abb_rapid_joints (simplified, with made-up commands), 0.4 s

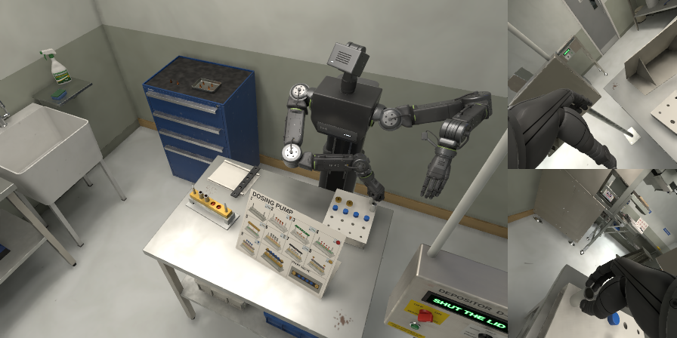R joints 63 -10 -94 100 46 -63 31, 259 255 1001, -1 -1 -100, 13 99 -1, 21, tips 13 23 104, 20 56 105, 5 56 105, -8 34 55, -18 33 50. L joints 37 117 -17 118 108 -64 20, 391 414 1302, 0 0 -100, -100 0 0, 81, tips 13 10 103, 18 -89 104, 3 -90 105, -11 -90 102, -24 -88 86. Torso joints 838. Base. Camera 1322 306 2197, -58 -38 -72, -50 87 -5
T_ROB_R: MoveAbsJ [63.1,-10.4,-93.8,100.0,46.4,-63.3,31.2], v10, fine, tool0;
T_ROB_R: g_MoveTo 21.1;
T_ROB_R: Set_thumb [12.7,22.5,104.1];
T_ROB_R: Set_index [20.0,56.1,104.9];
T_ROB_R: Set_middle [4.9,56.3,105.0];
T_ROB_R: Set_ring [-8.3,34.1,55.2];
T_ROB_R: Set_little [-17.8,32.6,49.7];
T_ROB_L: MoveAbsJ [36.9,117.0,-16.7,118.1,108.2,-63.8,19.8], v10, fine, tool0;
T_ROB_L: g_MoveTo 80.6;
T_ROB_L: Set_thumb [12.6,10.4,103.3];
T_ROB_L: Set_index [17.7,-89.1,104.2];
T_ROB_L: Set_middle [3.3,-89.6,105.2];
T_ROB_L: Set_ring [-10.6,-90.1,102.1];
T_ROB_L: Set_little [-23.7,-87.9,85.7];
Set_torso [838.4];
Set_base [0.0,0.0,0.0];

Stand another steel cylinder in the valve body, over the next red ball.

T_ROB_R: MoveAbsJ [61.6,-10.3,-93.1,99.6,46.1,-63.8,29.4], v20, fine, tool0;
T_ROB_R: g_MoveTo 0.3;
T_ROB_R: Set_thumb [14.0,36.6,100.1];
T_ROB_R: Set_index [19.0,50.1,103.9];
T_ROB_R: Set_middle [4.9,49.3,102.9];
T_ROB_R: Set_ring [-8.3,34.0,51.1];
T_ROB_R: Set_little [-16.8,33.6,46.3];
T_ROB_L: MoveAbsJ [36.8,117.0,-16.6,118.0,108.2,-63.9,19.7], v10, fine, tool0;
Set_base [0.0,-0.1,0.0];
